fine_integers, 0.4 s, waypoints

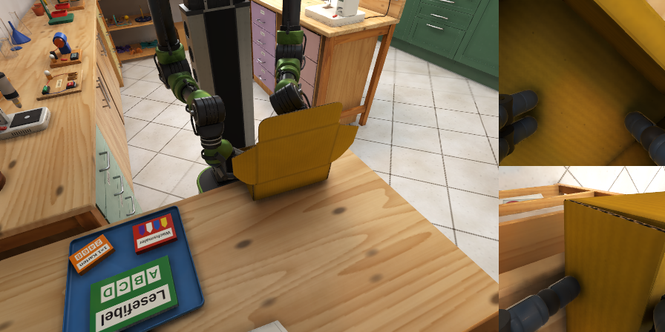R 438 -138 807, 21 55 -81, -5 83 55, 6, tips 0 -10 142, 12 14 144, -12 12 146. L 494 41 800, -1 -2 -100, 86 51 -2, 69, tips 0 43 146, 12 -43 147, -12 -43 146. Base. Camera 1006 -332 1407, -68 26 -69, 40 92 -5
43780,-13755,80749,191,27955,8532,553,0,-971,14152,1152,1361,14446,-1152,1224,14563,49364,4142,80025,-15490,-27312,406,6885,0,4317,14550,1151,-4274,14650,-1152,-4282,14625,0,0,0

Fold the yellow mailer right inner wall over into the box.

43837,-13780,81093,436,28455,6444,907,0,-1184,14166,1151,1606,14481,-1152,1473,14604,48885,3444,82475,-14524,-27555,1525,6805,0,4167,14652,1151,-4337,14656,-1151,-4320,14626,8,4,-1
